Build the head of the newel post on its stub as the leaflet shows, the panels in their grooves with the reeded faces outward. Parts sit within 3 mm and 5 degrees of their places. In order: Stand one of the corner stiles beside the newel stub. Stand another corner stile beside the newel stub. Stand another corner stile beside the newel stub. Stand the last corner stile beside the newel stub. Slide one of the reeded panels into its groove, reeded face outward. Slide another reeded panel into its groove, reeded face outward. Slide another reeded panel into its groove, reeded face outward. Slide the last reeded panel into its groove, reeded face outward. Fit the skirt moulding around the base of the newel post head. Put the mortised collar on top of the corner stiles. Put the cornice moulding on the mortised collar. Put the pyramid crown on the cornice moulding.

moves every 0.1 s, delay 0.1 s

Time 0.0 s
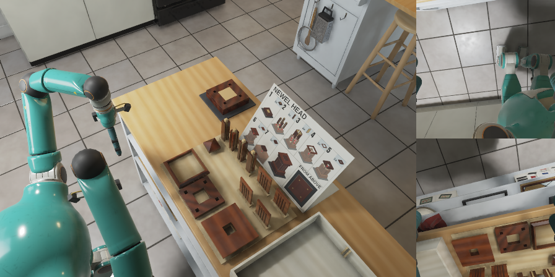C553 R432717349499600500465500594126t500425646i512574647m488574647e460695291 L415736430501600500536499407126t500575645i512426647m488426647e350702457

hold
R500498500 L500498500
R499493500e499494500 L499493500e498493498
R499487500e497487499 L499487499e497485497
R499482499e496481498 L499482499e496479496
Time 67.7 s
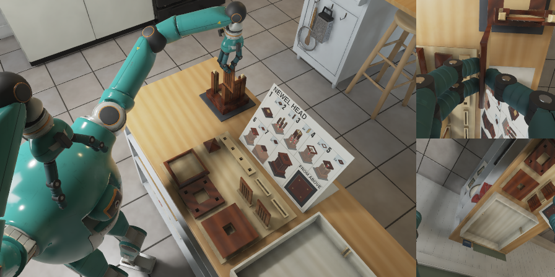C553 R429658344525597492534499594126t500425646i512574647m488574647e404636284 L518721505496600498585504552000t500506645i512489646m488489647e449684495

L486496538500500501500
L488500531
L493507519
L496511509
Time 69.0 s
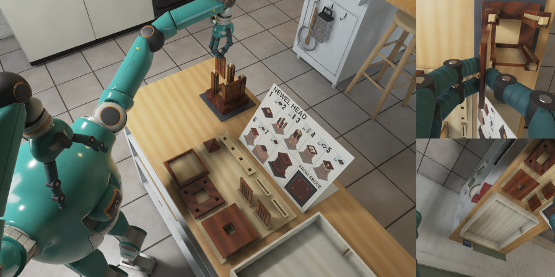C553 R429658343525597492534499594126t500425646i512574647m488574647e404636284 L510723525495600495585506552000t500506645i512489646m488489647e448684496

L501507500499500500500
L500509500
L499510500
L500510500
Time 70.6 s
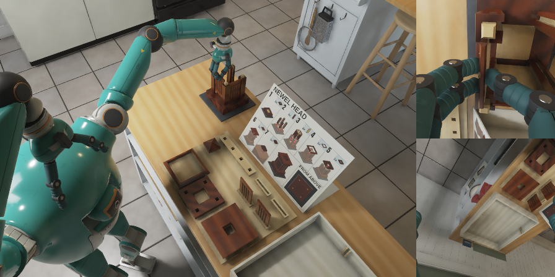C553 R429658343525597492534499594126t500425646i512574647m488574647e404636284 L510754525495600495585507552000t500506645i512489646m488489647e446685497

L500510500
L500508500
hold
hold
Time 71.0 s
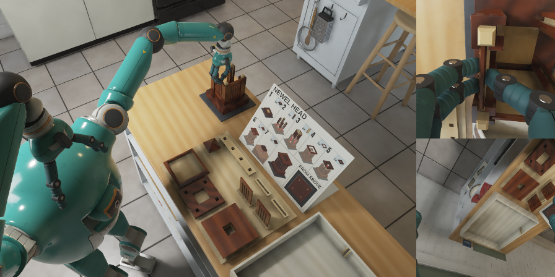C553 R429658343525597492534499594126t500425646i512574647m488574647e404636284 L510758525495600495585507552000t500506645i512489646m488489647e447686497

hold
L500502500t500488495i500510496m500511496
Lt500501500i500501500m500501500
Lt500502500i500499500m500499500
Lt500502500i500497500m500497500
Lt500503500i500496500m500496500
L500498500t500510500i500492500m500492500
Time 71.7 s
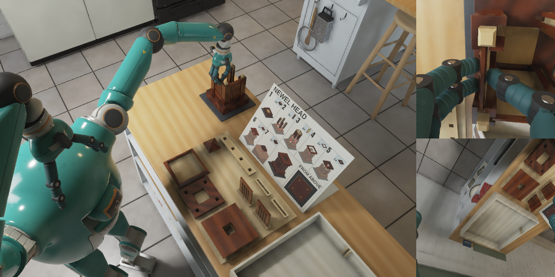C553 R429658343525597492534499594126t500425646i512574647m488574647e404636284 L510759525495600495585507552004t500509646i512487646m488487647e447686497

L500487500t500518499i500486500m500487499
L500477499t500515499i500490500m500490499
L502472491t500509500i500495500m500494500
L505473479m500498500
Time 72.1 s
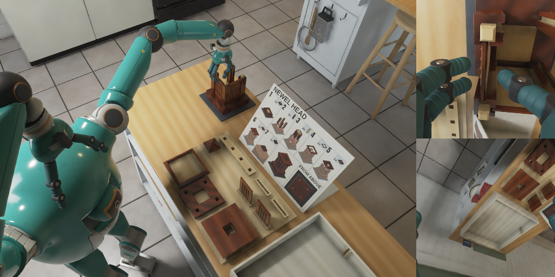C553 R429658343525597492534499594126t500425646i512574647m488574647e404636284 L510754525495600495585507552030t500523645i512476646m488477646e446685497

L509482460
L512492444501500500500
L514498437
L515500437500500499500
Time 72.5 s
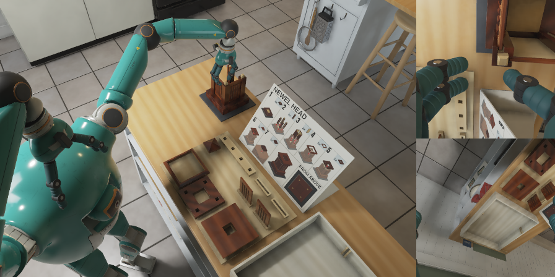C553 R429658344525597492534499594126t500425646i512574647m488574647e404636284 L514746509496600496585506552034t500526646i512475646m488475647e444682497

L515502436500500499500
L515503435
L515503436501500500500
L515504436
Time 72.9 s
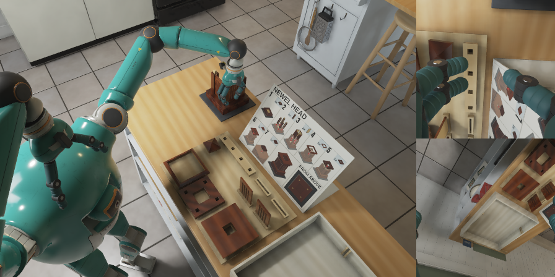C553 R429658343525597492534499594126t500425646i512574647m488574647e404636284 L521746481497600496585505552034t500526646i512475646m488475647e449685495

L515504436500500499500
L515504436500500499500e534514481
L515505436501500499500e537514477
L515505436
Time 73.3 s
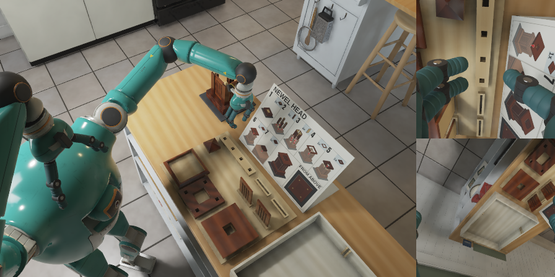C553 R429658344525597492534499594126t500425646i512574647m488574647e404636284 L528748452498600497585503552034t500526646i512475646m488475647e463692489

L515507436500500499500
L515506436500500499500
L515507437
L515507437501500499500
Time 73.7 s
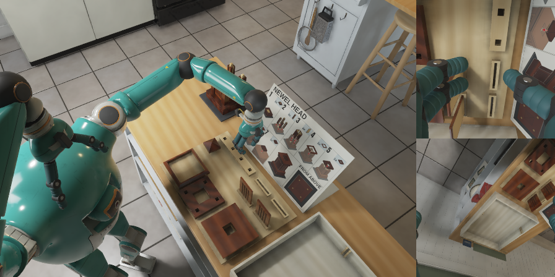C553 R429658344525597492534499594126t500425646i512574647m488574647e405636284 L535751424499600498585502552034t500526646i512475646m488475647e480699475

L515508438
L514508440
L513508446500500499500
L511508453
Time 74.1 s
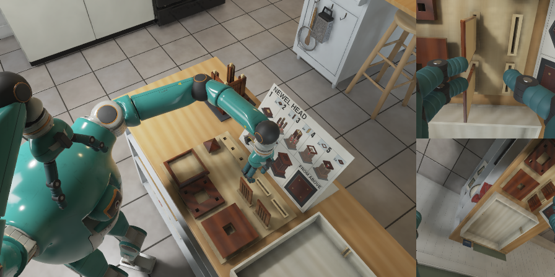C553 R429658343525597492534499594126t500425646i512574647m488574647e405636284 L541754397499600500585501552034t500526646i512475646m488475647e493704453

L509508460500501499500
L508510467
L505512479500500499500
L502514490
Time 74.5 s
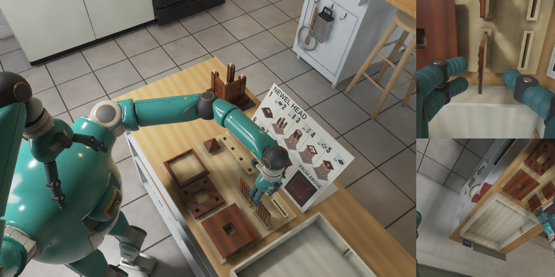C553 R429658343525597492534499594126t500425646i512574647m488574647e405636284 L546758379500600500586500551034t500526646i512475646m488475647e497707435

L501509497500500499500
hold
hold
hold
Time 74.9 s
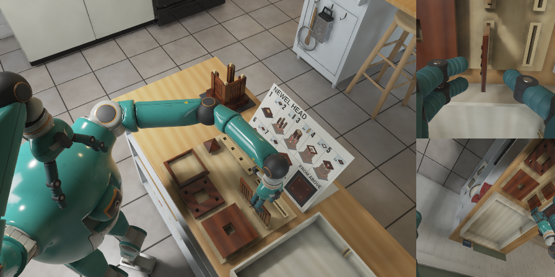C553 R429658344525597492534499594126t500425646i512574647m488574647e405636284 L546762376501600501586499552034t500526646i512475646m488475647e498709433

L500504500t500495500i500504500m500505500
L500508500
L499511500t500494500i500504500m500505500
L499511500t500494500i500504500m500505500
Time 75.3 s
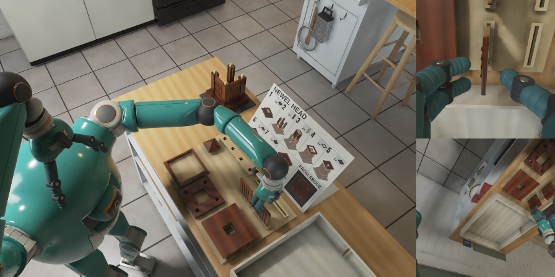C553 R429658343525597492534499594126t500425646i512574647m488574647e405637284 L546764376501600500586499552027t500522646i512478646m488479647e498709433

L500510500t500495500i500504500m500505500
L500509500t500495500i500504500m500505500
L500507500t500495500i500504500m500505500
L500505499t500495500i500504500m500505500
